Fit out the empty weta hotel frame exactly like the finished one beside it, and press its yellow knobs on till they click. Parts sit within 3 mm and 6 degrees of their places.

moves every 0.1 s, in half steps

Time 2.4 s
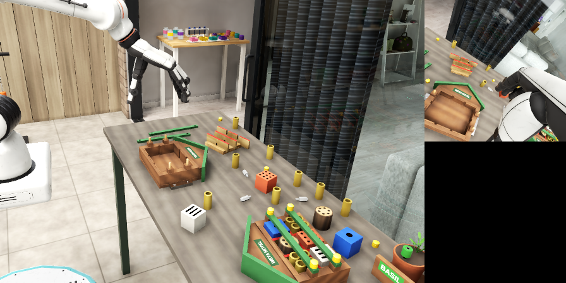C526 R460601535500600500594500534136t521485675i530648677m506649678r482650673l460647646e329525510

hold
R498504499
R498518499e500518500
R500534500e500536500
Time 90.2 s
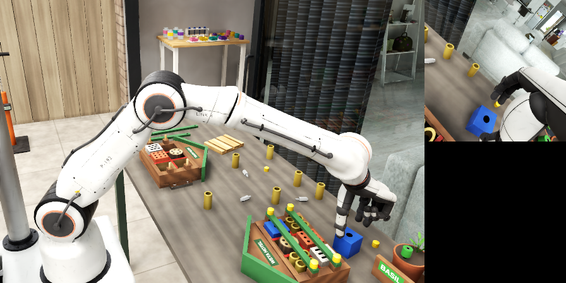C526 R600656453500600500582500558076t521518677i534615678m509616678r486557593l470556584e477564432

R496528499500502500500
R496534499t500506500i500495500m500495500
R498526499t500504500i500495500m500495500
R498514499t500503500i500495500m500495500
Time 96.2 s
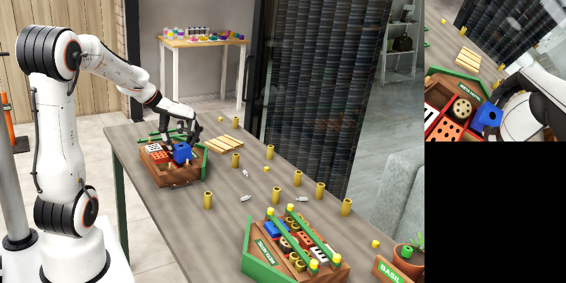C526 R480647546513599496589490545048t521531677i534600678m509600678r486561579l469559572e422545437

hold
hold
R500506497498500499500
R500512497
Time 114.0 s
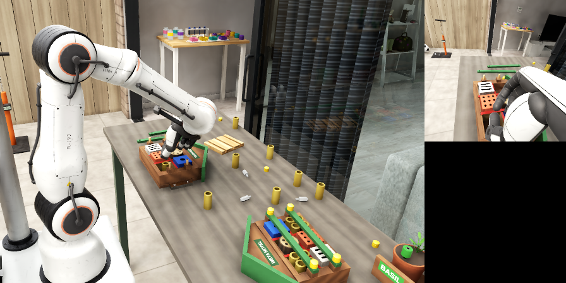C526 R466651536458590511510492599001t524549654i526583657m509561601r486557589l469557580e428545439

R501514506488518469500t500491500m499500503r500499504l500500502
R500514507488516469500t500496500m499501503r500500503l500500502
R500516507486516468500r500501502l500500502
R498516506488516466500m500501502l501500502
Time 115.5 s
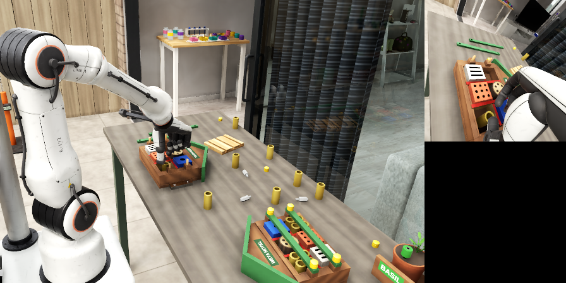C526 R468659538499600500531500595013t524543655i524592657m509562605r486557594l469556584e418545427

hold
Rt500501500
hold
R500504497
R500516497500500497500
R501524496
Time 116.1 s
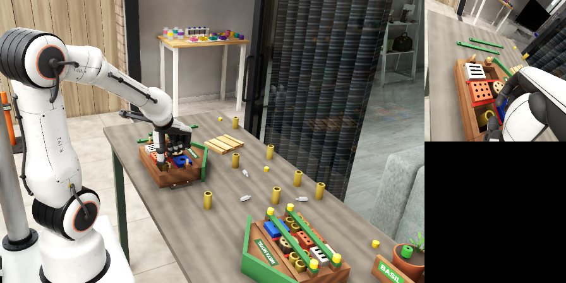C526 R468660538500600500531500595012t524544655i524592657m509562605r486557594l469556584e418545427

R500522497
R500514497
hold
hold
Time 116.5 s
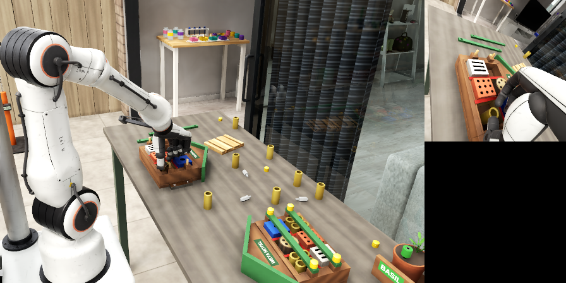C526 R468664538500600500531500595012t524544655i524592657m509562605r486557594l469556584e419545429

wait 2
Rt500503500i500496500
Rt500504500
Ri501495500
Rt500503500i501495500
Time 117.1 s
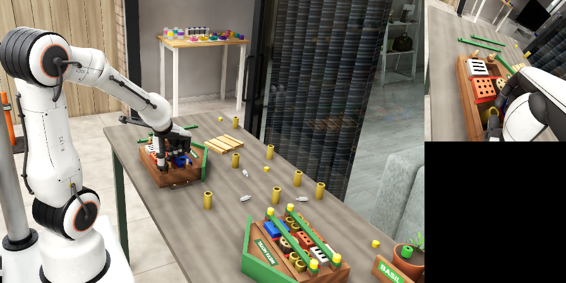C526 R468664538500600500531500595007t524547655i525588657m509562605r486557594l469556584e419545429

Rt500497500i500498500
Rt500500499i500498498m500500499l501500500
Rt501502498i501497497m500500496r500500497l501500497
Rt501505498i501495498m500500495r500500496
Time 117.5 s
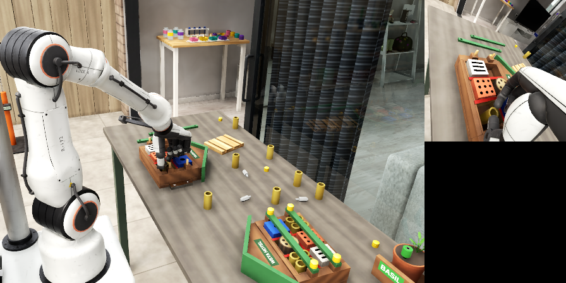C526 R468664538500600500531500595007t524546654i525586656m509562604r486557593l470556584e419545429

Rm500500495r500500496l501501496
Ri500495499m500500496r500500496l501501496
Rt500506498m500500496r500500496
Ri501494498m500500496r500501496l500501497
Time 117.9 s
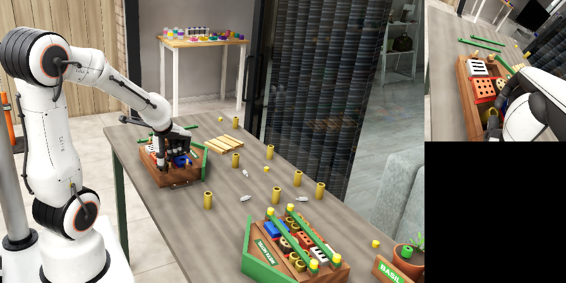C526 R468663538500600500531500595007t525546655i525586656m509562597r486557587l470557578e419545429

Rt500507497i501494497m500500496r500501496l500501497
R500500497i501493497m500500496r500501496l500501497
R498498493m500500496r500501496l500501497
R495494486
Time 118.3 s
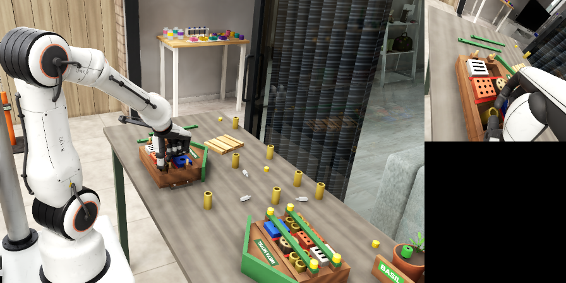C526 R468663537500600500531500595007t524546655i525585656m509562592r486558583l469558575e418545428

R495494484m500501497r499502498l500501498
R495500484
R495504486
R495504489m500501499r500502498
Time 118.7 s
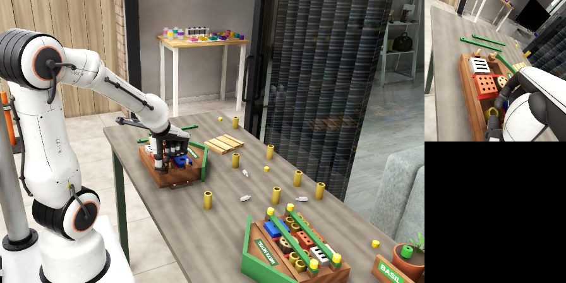C526 R466663534500600500531500595007t524546655i525585657m509563589r486560581l469559573e417545425

hold
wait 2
Rt501505498i501496498
Rt500501500i500499500
Rt500499500i500501500
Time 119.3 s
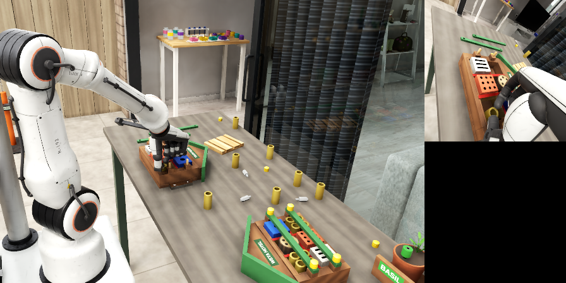C526 R466664534500600500531500595008t524546655i525585656m509564589r486561579l469559572e416545425

Rt500498500i500502500
Rt500497500i500503500
hold
Rt500499500m500498507r500498506l501498505
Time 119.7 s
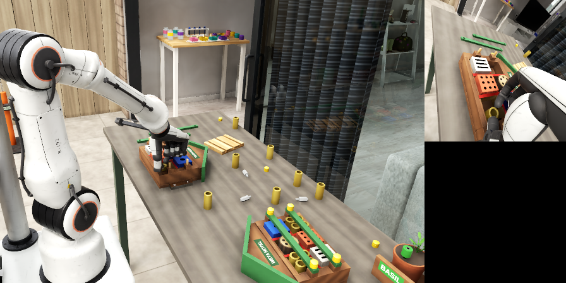C526 R466664534500600500531500595012t524543655i525588656m509564589r486561580l469559573e417545425

Rt500501500i500501500m500497510r500498505l500498504
Rm500498511r500497509l501497508
Rm500500509r500500505
Rm500501506r500500505l500500504
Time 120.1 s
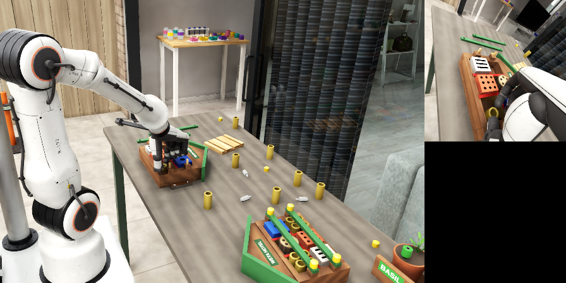C526 R466664534500600500531500595010t524544655i525589656m509561602r486558589l470556581e417545425

Rm500500503r500500503l500500503
Rm500501502r500500503
R503492500t500495500i499504500r500499502l501500502
R508472503t499490501i498510500r500499502l501500502
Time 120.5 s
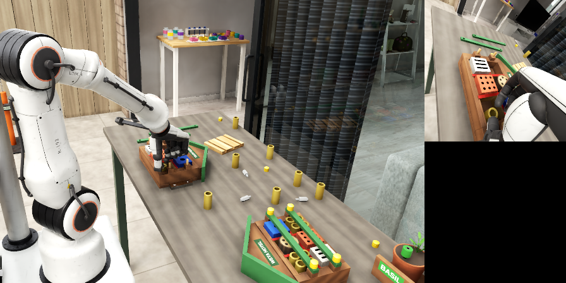C526 R466663534500600500531500595014t524542655i525592657m509562605r486558592l470556584e416545425

R523454512500498500500t499489501i498510500
R554450527t499493500
R579464528500494500500
R588484508500486500500
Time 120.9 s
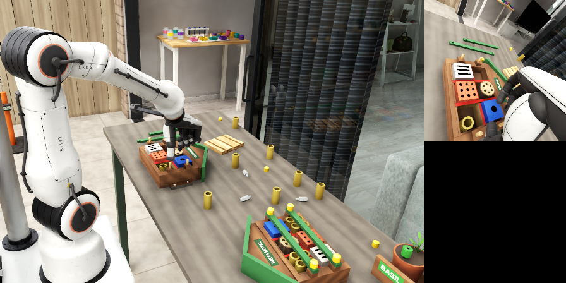C526 R479654539500600500527500596027t523533655i523600657m509562605r486557593l470556585e419545430

R585498485500482500500
R584504463500478500500
R586506444501476498500
R588508431501476498500
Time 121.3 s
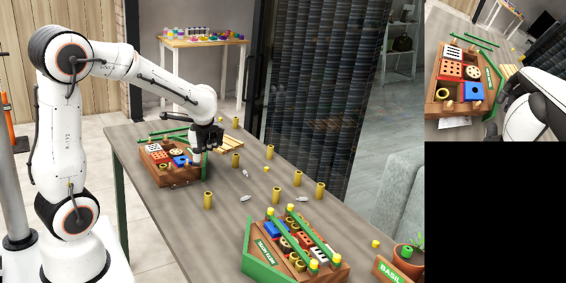C526 R498655530500600500510500599027t523533655i523600657m509562605r486557593l470556585e427545438

R584508423500474500500
R564510413499474502500
R542512402497476500500
R507514399498484499500
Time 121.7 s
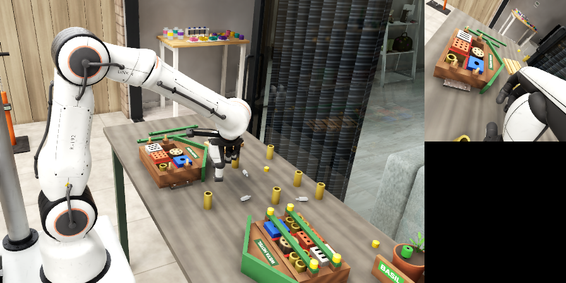C526 R510657514499600501494499600027t523533655i523600657m509562605r486557593l470556585e435546440

R475520405
R464524427
R473526455
R485518479
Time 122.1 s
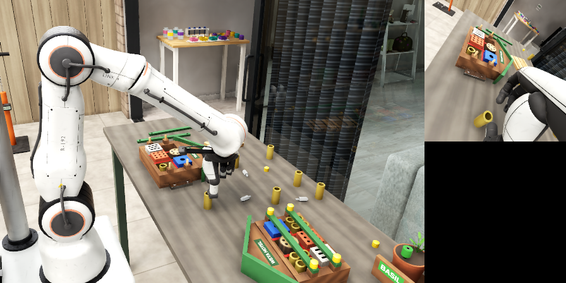C526 R505662498500600502491498600027t523533655i523600657m509562605r486557593l470556585e430545435

R493508492
hold
hold
hold
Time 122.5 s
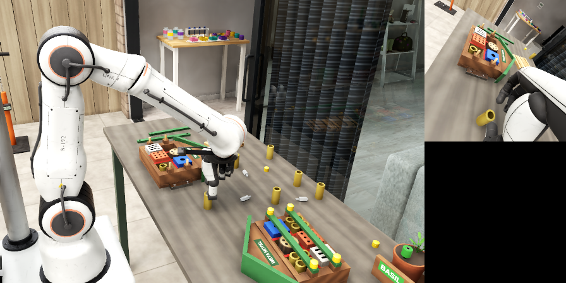C526 R504663498500600501491499600027t523533655i523600657m509562605r486557593l470556585e430545435

hold
hold
R497500498
hold
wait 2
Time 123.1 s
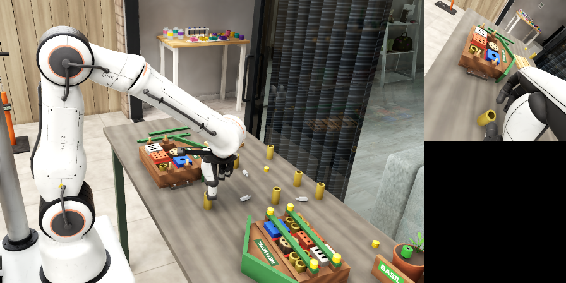C526 R504663498500600501491499600027t523533655i523600657m509562605r486557593l470556585e430545435

R502512501t501508500i501496500
R502524504498500499500t501509500i501495500
R500526503t501507499i501495500
R500520500i500495500
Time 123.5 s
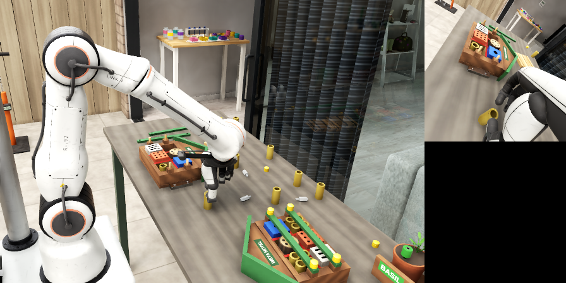C526 R504666498500600500491500600018t524540655i524596657m509562605r486557593l470556585e432545436

Ri500495500
R500502497i500495500
R498500499t500501500i501495500
Rt500503500i501495500
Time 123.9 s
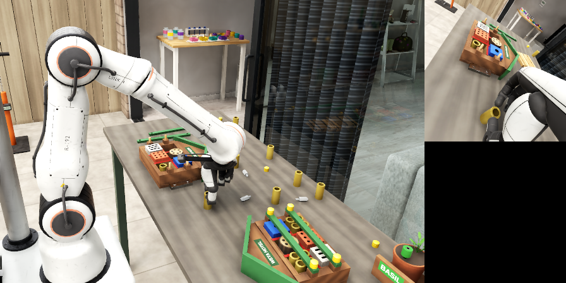C526 R504668498500600500491500600013t524542654i525590657m509562605r486557593l470556585e433546437

Ri501495500
Rt500504500i500495500
Rt500500499i500498499
Rt501503498i501496497m500500497r500500498l500500497
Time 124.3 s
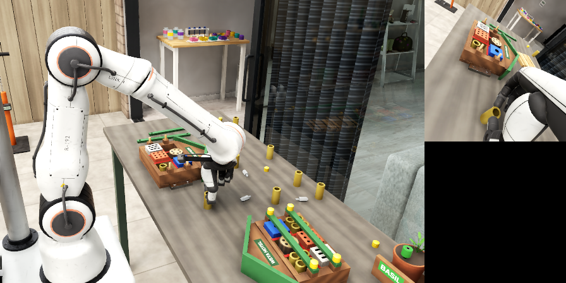C526 R504668498500600500491500600009t524543655i525586657m509562605r486557593l470556585e433546437

Rt501507497i501493496m500499495r500500496l501500496
Rt501508497i501493496r500500496
Rt501509497i501492497m500500495r500500496l501501496
Rm500500495r500500496
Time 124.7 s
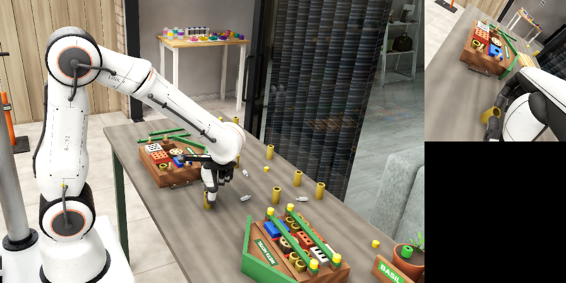C526 R504668498500600500491500600008t524544653i525585656m509562600r486557589l470556580e433546437

Rr500500496l501501497
R502496501m500500496r499501496l500501497
R507482510m500500496r499501496l500501497
R514468525
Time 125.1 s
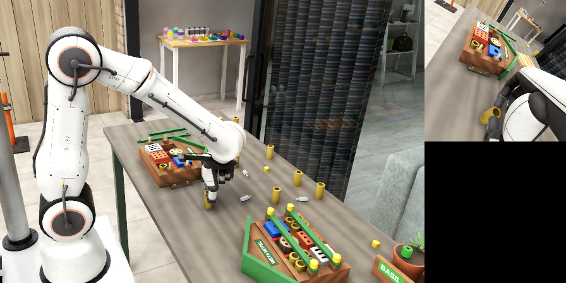C526 R505668499500600500491500600008t524545654i525585656m509562595r486558584l470557577e433546437

R526460549m500501496r500501497l500501497
R534460569500498500500
R518460577500486500500
R493460577500474500500m500501499r500502498l500501499
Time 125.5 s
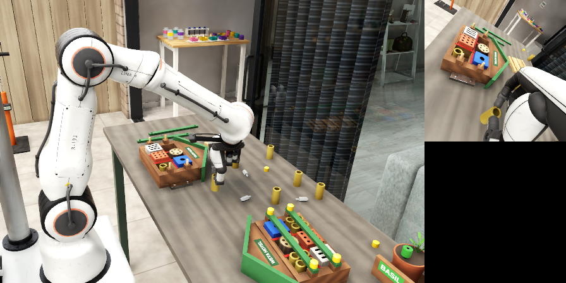C526 R510659513500600499487501599008t524545654i525585656m509563590r486559581l469559573e438547441

R471458570503466500500
R456460560503464500500
R448462551503464500500
R444462546502464501500
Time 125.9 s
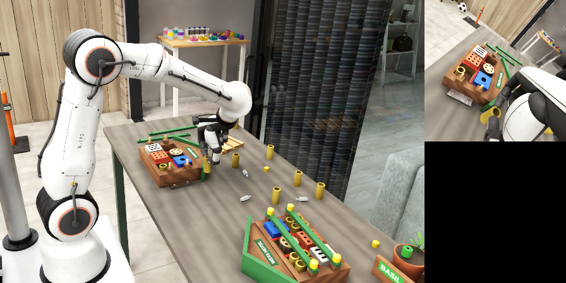C526 R502650527501600499461501592008t524545654i525585656m509564589r486560580l469560573e440548445

R444462543502464501500
R442462542502464501500
R438462537500464500500
R436462530500464500500
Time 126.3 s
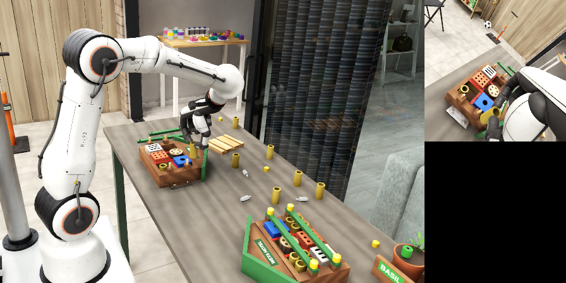C526 R489642536502600499438502578008t524545654i525585656m509564589r486560580l469560573e439548448

R434472519500466503500
R432486508500468503500
R438520494500480503500
R446550485
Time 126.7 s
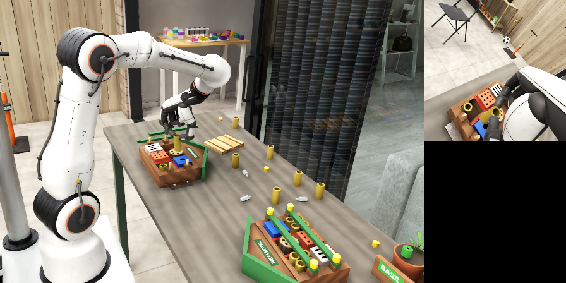C526 R475640539502600500422502563008t524545654i525585656m509564589r486560580l469560573e436548449

R468558486
R488544493
R498522496
R500506497
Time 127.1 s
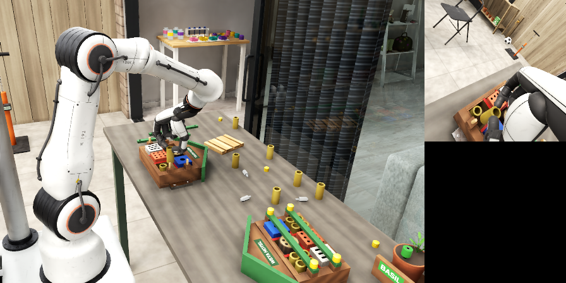C526 R471650537501600500422501563008t524545654i525585656m509564589r486560580l469560573e436548449

hold
hold
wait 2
R501498496
hold
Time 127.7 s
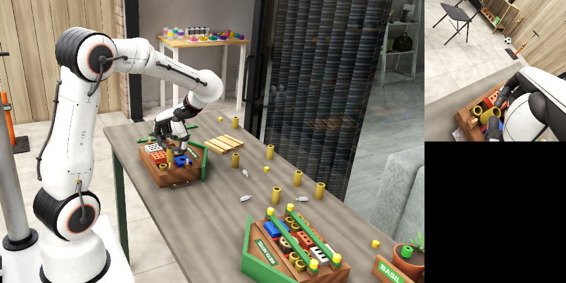C526 R471650537501600500422501563008t524545654i525585656m509564589r486560580l469560573e436548449

hold
hold
R502508504500496500500
R504520508500492500500
R500522503
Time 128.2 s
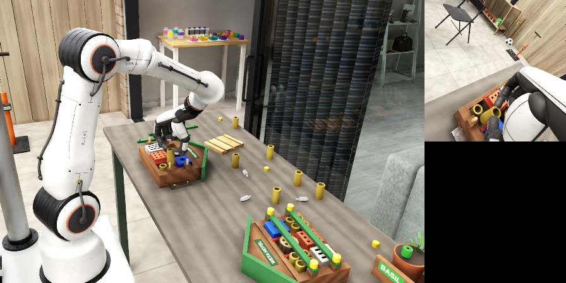C526 R472652538501600500420501560008t524545654i525585656m509564589r486560580l469560573e438548451

R495518496502498501500
R495516496
R498520496
R501530496
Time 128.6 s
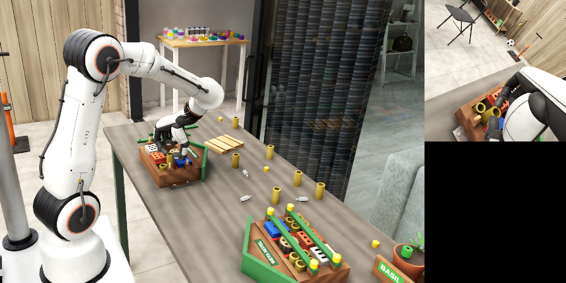C526 R471657538500600500420500560008t524545654i525585656m509564589r486560580l469560573e439549453

R501540496
R501540496
R501532496
R500518497
